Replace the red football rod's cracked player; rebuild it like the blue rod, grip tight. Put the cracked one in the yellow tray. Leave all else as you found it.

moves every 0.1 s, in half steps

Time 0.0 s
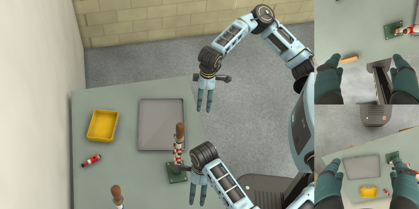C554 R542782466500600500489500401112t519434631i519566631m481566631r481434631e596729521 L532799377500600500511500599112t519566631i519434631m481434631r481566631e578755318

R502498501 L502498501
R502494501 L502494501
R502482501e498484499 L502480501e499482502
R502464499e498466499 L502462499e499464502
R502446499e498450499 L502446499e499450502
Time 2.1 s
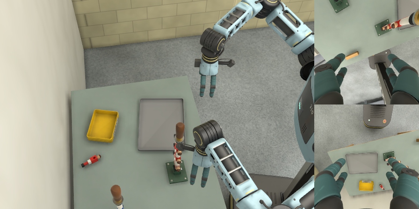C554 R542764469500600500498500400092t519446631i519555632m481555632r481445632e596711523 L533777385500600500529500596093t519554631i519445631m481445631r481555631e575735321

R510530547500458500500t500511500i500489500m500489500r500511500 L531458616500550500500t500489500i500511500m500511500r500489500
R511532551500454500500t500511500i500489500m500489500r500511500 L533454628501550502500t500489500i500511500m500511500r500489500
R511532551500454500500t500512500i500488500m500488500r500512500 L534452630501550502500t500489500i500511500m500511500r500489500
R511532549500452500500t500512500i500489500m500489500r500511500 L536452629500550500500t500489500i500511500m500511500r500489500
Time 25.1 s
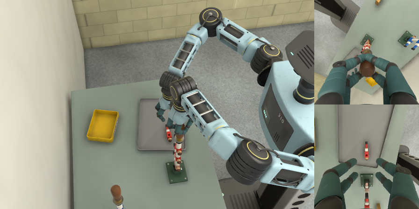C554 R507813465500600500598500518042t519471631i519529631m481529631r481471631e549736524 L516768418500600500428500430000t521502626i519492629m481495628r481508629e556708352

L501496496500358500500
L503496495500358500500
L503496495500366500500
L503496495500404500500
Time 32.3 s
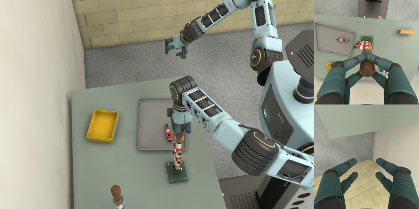C554 R512804555460586533408463486042t519471631i519529631m481529631r481471631e594709536 L515767417500600500522500402009t521512627i519487629m481491628r481511629e559702355

R500486404460492487500 L505494496502532499500t499521506i500483504m500484503r500513502
R499488396457490484500 L506498498500552500500t497508503i500491503m500487503
R499488394455490484500 L504500499500584500500t498499501i500499501m500496501r500503501
R498490392453490483500 L500500500500610500500t499496500i500503500m500501500r500499500
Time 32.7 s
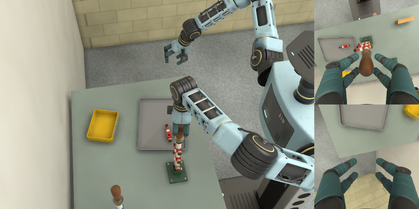C554 R512803537467594509406468490042t519471631i519529631m481529631r481471631e594708536 L516767417500600500487500401032t519524631i519476632m481478632r481521631e558703354

R498490390454490485500 L502500499500626500500t500496499i500504499
R499488389454490485500 L501498498500632500500
R499488389454488485500 L503500497500636500500t500498500i500502499
R499488389453488483500 L503500497501636502500m500501500
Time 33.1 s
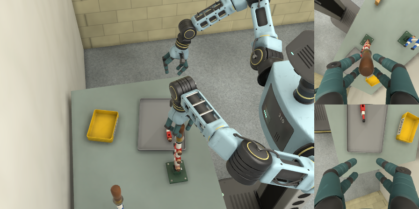C554 R512801521475596486404473492042t519471631i519529631m481529631r481471631e594714538 L515767417500600500428501430026t519521631i519479631m481480631r481520631e556708352

R499490389453488483500 L504500499501636502500i500501500
R498490390453490483500 L502498499499636502500t500499500i500501500
R498490392455490484500 L502498499498636501500t500499500i500502500
R500490391455490484500 L503498497498636501500
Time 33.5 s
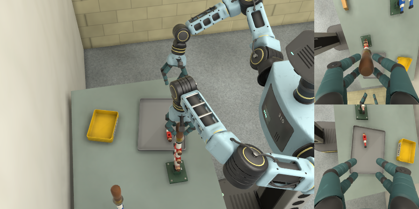C554 R511800500487589457402482492042t519471631i519529631m481529631r481471631e589723541 L515767417500600500401500513023t519520631i519480631m481481631r481520631e554712351

R500490391455490484500 L504500499500636500500i500501500
R499490389453490483500 L503500497500636500500
R499490389453490483500 L503500497500638500500
R498492392454490485500 L501498498500638500500e496514499
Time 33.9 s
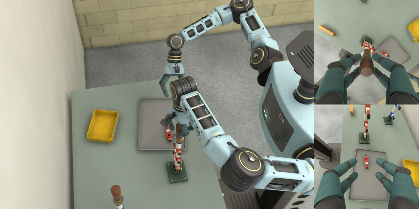C554 R511798481498575434401489490042t519471631i519529631m481529631r481471631e582733541 L515767417500600500440500580023t519520631i519481631m481481631r481520631e553716350

R498492392455492484500 L504500499500636500500
R500492391455492484500 L504498499501636502500
R500492391455492484500 L504500499500636500500
R500492391455492484500 L503498497500636500500
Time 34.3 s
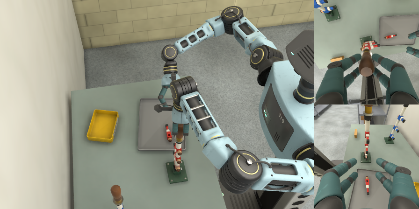C554 R510796462508556417401495487042t519471631i519529631m481529631r481471631e575745539 L515767417500600500516500599023t519519631i519481631m481481631r481520631e552718350

R501492393458492486500 L501498498500636500500
R502492397460492487500 L501500498500636500500
R503494409470494492500 L502500499500636500500
R507496427482496495500 L504500499500638500500
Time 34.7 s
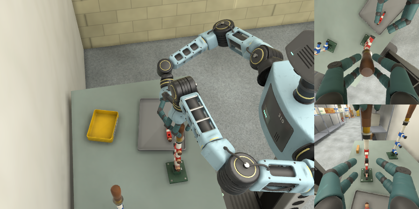C554 R510795445516536408401499483042t519471631i519529631m481529631r481471631e568758534 L515767417500600500582500558023t519520631i519481631m481481631r481520631e551721350

R508498451 L504498499500638500500
L504498499500636500500
L504498499500636500500
L504500499500636500500
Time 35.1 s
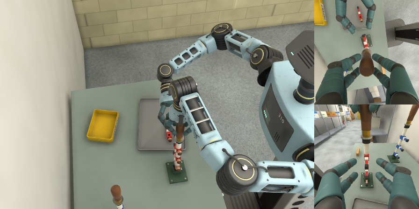C554 R511795441516534407402500483042t519471631i519529631m481529631r481471631e566761532 L515767417500600500598500482023t519520631i519481631m481481631r481520631e551723350

R502498499 L503500497500636500500
L501500498500632500500
L501498498500596500500
L504498499500554500500
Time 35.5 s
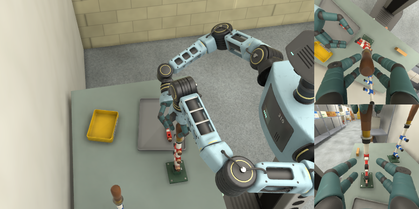C554 R511795441516534407402500483042t519471631i519529631m481529631r481471631e566761532 L515767417500600500565500424023t519519631i519481631m481481631r481520631e550725350

L504498499
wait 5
R502500499
hold
hold
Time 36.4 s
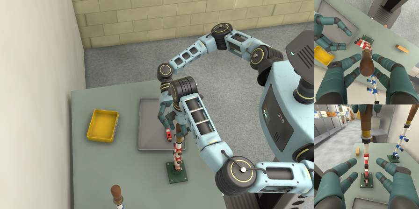C554 R511795441516534407402500483042t519471631i519529631m481529631r481471631e566761532 L515767417500600500561500421023t519519631i519481631m481481631r481520631e550725350

hold
Lt500495500i500505500m500505500r500495500
L503500497500498500500
L503500497500494500500t500495500i500505500m500505500r500495500
L503500497500488500500t500495500i500505500m500505500r500495500
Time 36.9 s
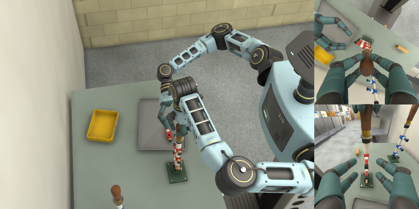C554 R511795441516534407402500483042t519471631i519529631m481529631r481471631e566761532 L515767417500600500562500422014t519515631i519485631m481485631r481515631e550725350

L502498499500474500500t500495500i500505500m500505500r500495500
L502498499500454500500t500498500i500501500m500501500r500497500
L503498497500422500500t500489495i500517492m500518492r500483492e502488501
L503498497500392500500t499480488i500531480m500532480r500469480
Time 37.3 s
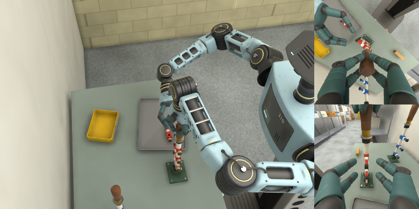C554 R511795441516534407402500483042t519471631i519529631m481529631r481471631e566761532 L515767417500600500579500439006t519511631i519489631m481488631r481511631e550725350

L504498499500372500500t499478487i500533478m500533478r500468478
L504496499501364502500t499482490i500529481m500529481r500471481
L504496499501362502500i500528481m500529481r500471481
L504496499502362501500
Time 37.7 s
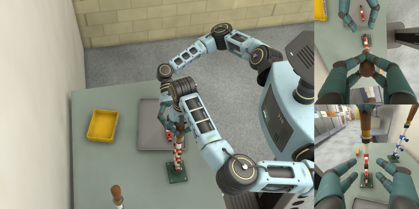C554 R511795441516534407402500483042t519471631i519529631m481529631r481471631e566761532 L515768417500600500599500510000t520505628i519492629m481492629r481509630e551722350

L504496499502362499500m500528481
L504496499502362499500
R502500499 L504496499500362500500t498486492i500527482m500527482r500472482
L504496499501362502500
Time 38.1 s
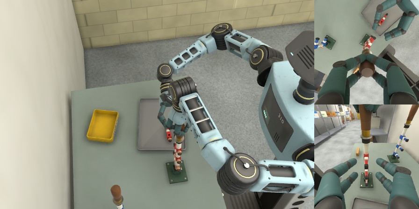C554 R511795441516534407402500483042t519471631i519529631m481529631r481471631e566761532 L515768417501600500561500579000t520505628i519492629m481492629r481509630e551721350

L504496499501362502500e505480503
L504496499501362502500
L502496499500362500500
L502496499500362500500
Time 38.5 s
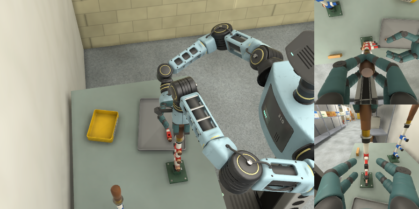C554 R511795441516534407402500483042t519471631i519529631m481529631r481471631e566761532 L515767417500600500486500599000t520505628i519492629m481492629r481509630e552718350

L502496499500362500500
L502496499501362502500
L502496499501362502500
L502496499500362500500
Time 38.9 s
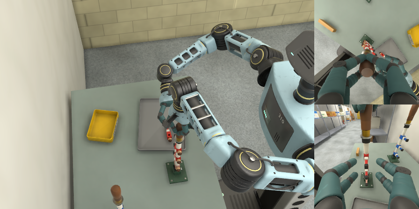C554 R511795441516534407402500483042t519471631i519529631m481529631r481471631e566761532 L516767417500600500419500558000t520505628i519492629m481492629r481509630e553715350

L502496499500362500500e509474508
L502496499500360500500
L502496499500360500500
L501496498500362500500
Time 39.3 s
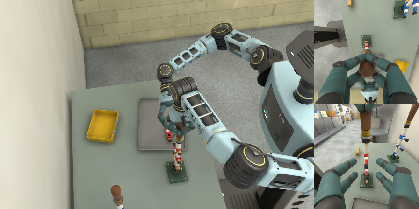C554 R511795441516534407402500483042t519471631i519529631m481529631r481471631e566761532 L516767417500600500402500481000t520505628i519492629m481492629r481509630e555711351

L501496498500362500500
L501496498500362500500
L501496498500362500500
L501496498500362500500
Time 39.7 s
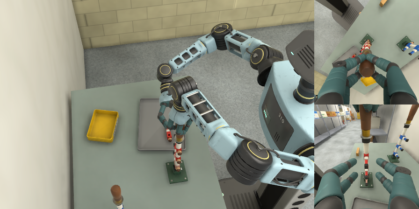C554 R511795441516534407402500483042t519471631i519529631m481529631r481471631e566761532 L516767417500600500446500416000t520505628i519492629m481492629r481509630e556707352

L501496498500362500500
L501496498500368500500
L503498497500406500500
L503498497500450500500
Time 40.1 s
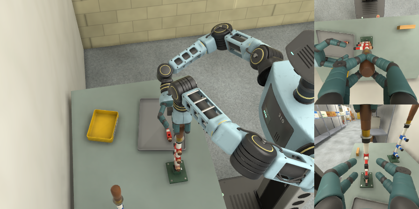C554 R511795441516534407402500483042t519471631i519529631m481529631r481471631e566761532 L515767417500600500517500401000t520505628i519492629m481492629r481509630e558703354

hold
hold
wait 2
L503496497t499489494i500524485m500524485r500475485
L503496497500504500500t499498499i500511494m500511494r500488494
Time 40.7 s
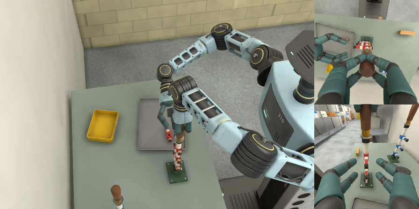C554 R511795441516534407402500483042t519471631i519529631m481529631r481471631e566761532 L515767417500600500524500403000t520505628i519492629m481492629r481509630e559703354

L503496497500510500500t499509502i500495500m500495500r500504500
L503496497500516500500t499513504i500489502m500489502r500509502
L503496497502534499500t499514503i500488502m500489502r500510501
L503498497502556499500t499511502i500490502m500490502r500509501
